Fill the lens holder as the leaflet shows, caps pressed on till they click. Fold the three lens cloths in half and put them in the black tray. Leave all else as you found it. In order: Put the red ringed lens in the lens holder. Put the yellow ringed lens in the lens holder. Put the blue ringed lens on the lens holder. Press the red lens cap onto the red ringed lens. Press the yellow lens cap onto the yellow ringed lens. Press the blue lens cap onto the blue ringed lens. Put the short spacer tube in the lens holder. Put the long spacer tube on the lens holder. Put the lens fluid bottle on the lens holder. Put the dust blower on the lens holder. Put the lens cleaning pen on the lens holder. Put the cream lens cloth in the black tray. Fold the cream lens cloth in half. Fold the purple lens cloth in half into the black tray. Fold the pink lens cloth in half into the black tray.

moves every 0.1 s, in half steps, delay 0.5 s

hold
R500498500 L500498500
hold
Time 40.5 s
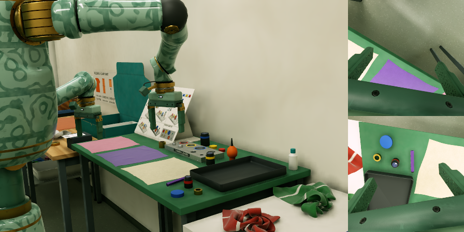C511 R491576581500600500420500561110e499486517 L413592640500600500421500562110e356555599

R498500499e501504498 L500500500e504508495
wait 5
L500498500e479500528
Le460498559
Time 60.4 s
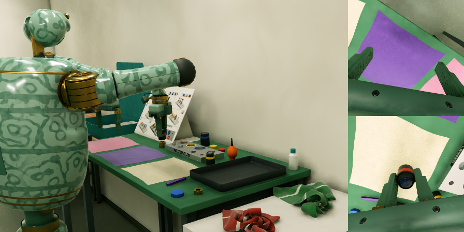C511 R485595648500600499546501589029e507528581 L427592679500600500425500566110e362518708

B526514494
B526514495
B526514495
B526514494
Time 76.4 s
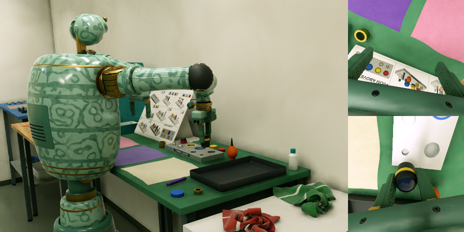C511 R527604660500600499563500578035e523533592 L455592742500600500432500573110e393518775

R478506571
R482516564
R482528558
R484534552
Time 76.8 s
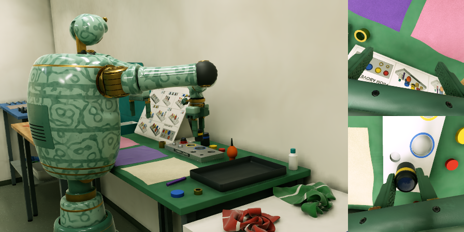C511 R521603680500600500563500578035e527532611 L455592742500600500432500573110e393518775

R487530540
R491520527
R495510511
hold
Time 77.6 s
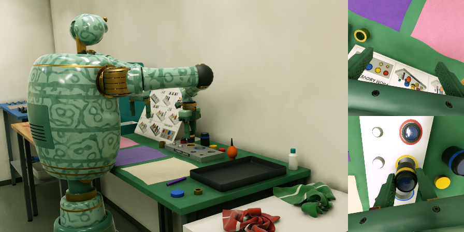C511 R514612703500600500563500578035e525537634 L455592742500600500432500573110e393518775

R501500498
R501502498
R501504498
R500506500
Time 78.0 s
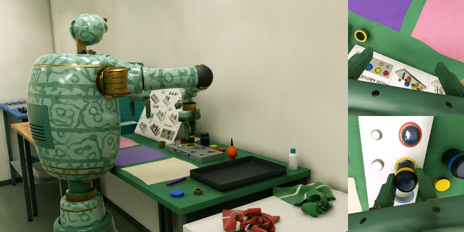C511 R514612703499600500563501578035e525537634 L455592742500600500432500573110e393518775

R500508500
R498508499
R498506499
R498506499
R500506500
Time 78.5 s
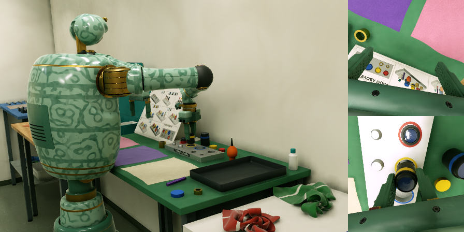C511 R514613703499600500563501578035e525538634 L455592742500600500432500573110e393518775

R500508500
R499508497
R499508497
R500506500
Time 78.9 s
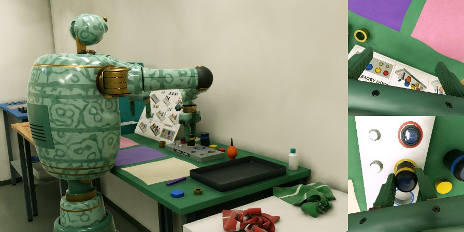C511 R514615703499600500563501578035e525539634 L455592742500600500432500573110e393518775

R500506500
R498506499
R498504499
R500502500
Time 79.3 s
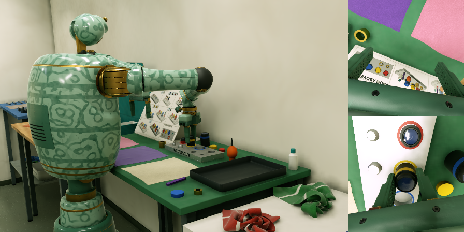C511 R514617703499600500563501578035e525540634 L455592742500600500432500573110e393518775

R500502500
R500504500
hold
R500498500
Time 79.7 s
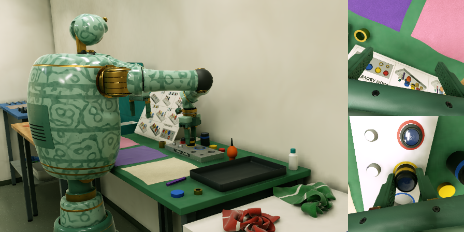C511 R514619703499600500563501578035e525541635 L455592742500600500432500573110e393518775

hold
hold
hold
hold
hold
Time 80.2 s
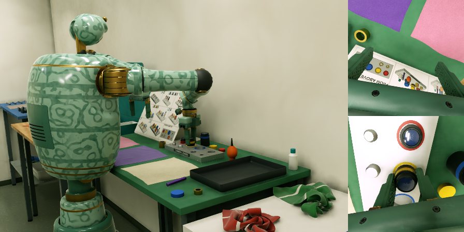C511 R514619703499600500563500578035e525541635 L455592742500600500432500573110e393518775

R498500499500500500510
R498498499500500500506
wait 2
R499500497500500500509
R499498497
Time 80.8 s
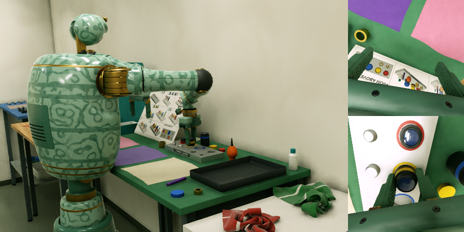C511 R514619703499600500563501578035e525541635 L455592742500600500432500573110e393518775

R500498500
hold
R500492500500500500503
R498480499
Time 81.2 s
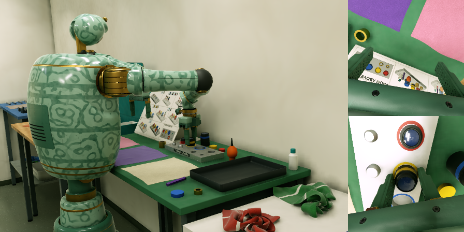C511 R514619703499600500563501578041e525541635 L455592742500600500432500573110e393518775

R498476499
hold
hold
hold
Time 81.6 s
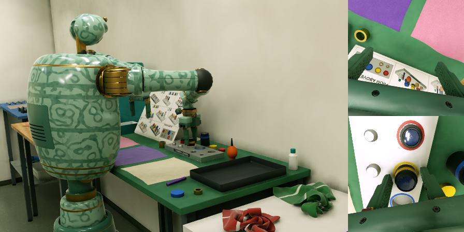C511 R514619703499600500563501578053e525541635 L455592742500600500432500573110e393518775

R500480500501492498503
R501460503501486498505
R504450506500478500500
R506452507500470500500
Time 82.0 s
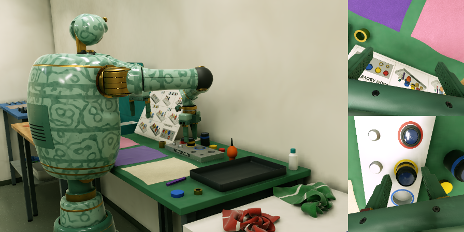C511 R514615703499600500563501578053e525539634 L455592742500600500432500573110e393518775

R509464510500464500500
R512478512500462500500
R512484512500462500500
R514488513501462498503
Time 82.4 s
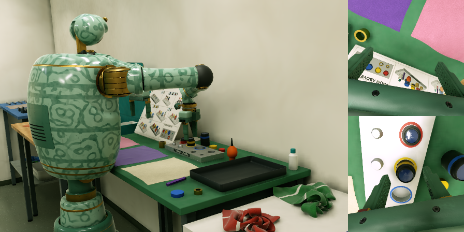C511 R515610703500600500557500582058e525535634 L455592742500600500432500573110e393518775

R517490516500462500500
R519492517500464500500
R521494518500462500500
R522496520500462500500
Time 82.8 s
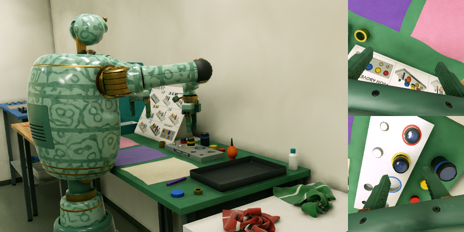C511 R517603706500600500533500594058e525530636 L455592742500600500432500573110e393518775

R523498523501462498500
R523502527501462498503
R527510533500464500500
R530518537500468500500
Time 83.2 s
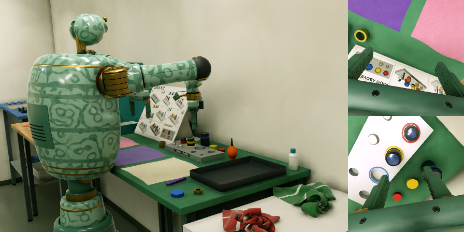C511 R521601709500600500505500600061e523529639 L455592742500600500432500573110e393518775

R526518531501474498500
R518512523501482498500
R508506512
R503500503501498498500
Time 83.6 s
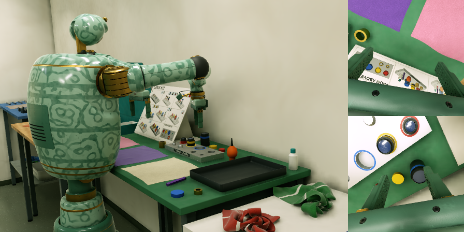C511 R526601715500600500476500597064e521530646 L455592742500600500432500573110e393518775

hold
hold
R499508497500500500500
R499518497500500500497
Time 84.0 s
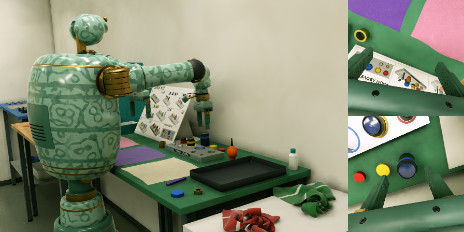C511 R531605721500600500460500591064e519532652 L455592742500600500432500573110e393518775

R498532499
R500542500
R501546498
R501544498
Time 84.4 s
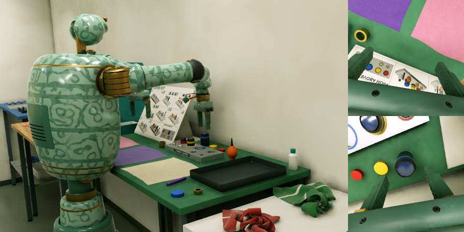C511 R532605721500600500459500591064e519533652 L455592742500600500432500573110e393518775

R500534500500500500500
R498522499500500500497
R498510499
hold
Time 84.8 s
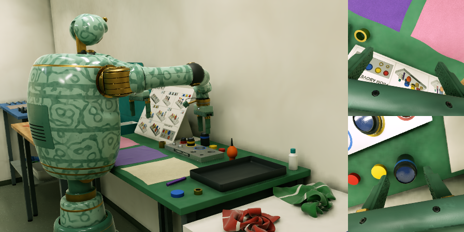C511 R532613721500600500459500591061e518538653 L455592742500600500432500573110e393518775

hold
hold
hold
hold
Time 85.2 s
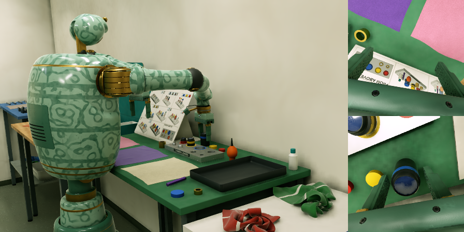C511 R532620721500600500459500591058e517541654 L455592742500600500432500573110e393518775

R499500497500500500494
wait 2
R500498500
R500498500500500500495
hold
R498498499500500500496
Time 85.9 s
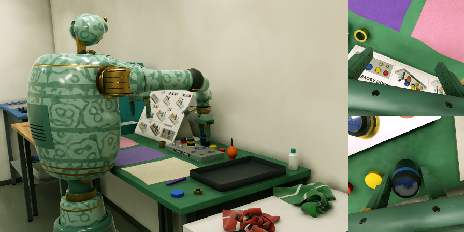C511 R532620721500600500459500591052e517541654 L455592742500600500432500573110e393518775

hold
R500498500500500500490
R500498500500500500490
R498498499500500500490
hold
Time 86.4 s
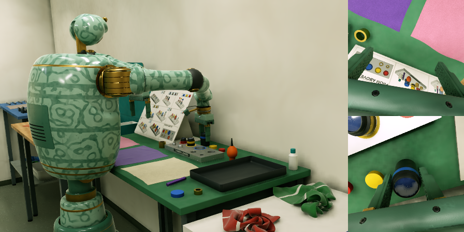C511 R532620721500600500459500591044e517541654 L455592742500600500432500573110e393518775

hold
hold
hold
R500486500
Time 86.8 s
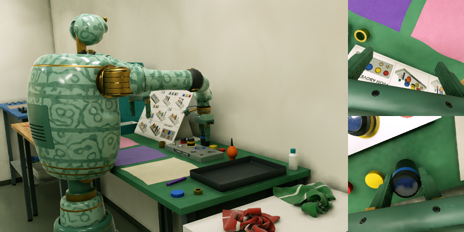C511 R532620721500600500459500591044e517541654 L455592742500600500432500573110e393518775

R500472500
R499454497
R498446495
R498454488
R497472481
R496482468
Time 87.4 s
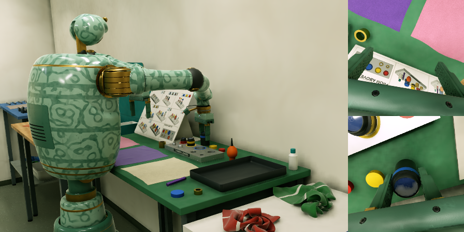C511 R532617721500600500459500591044e518540654 L455592742500600500432500573110e393518775

R494486454
R492490438
R490490431
R487492429
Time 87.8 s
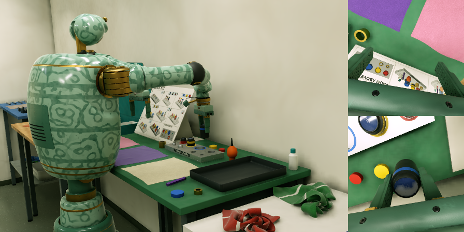C511 R531608719500600500459500591044e520534650 L455592742500600500432500573110e393518775

R486496431499502502500
R485500439499508502500
R484504450500514500500
R484512461500520500500
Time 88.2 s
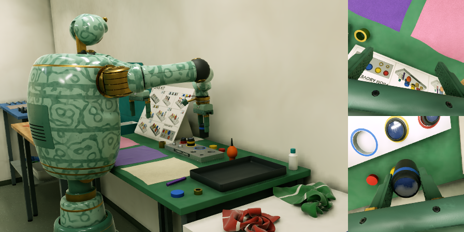C511 R530606707500600500459500591044e524530637 L455592742500600500432500573110e393518775

R485520468500522500500
R490520476500518500500
R492516483500514500500
R495508491
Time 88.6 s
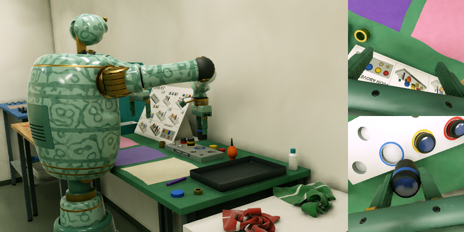C511 R527606694500600500464500593044e527529624 L455592742500600500432500573110e393518775

hold
hold
hold
R498500499
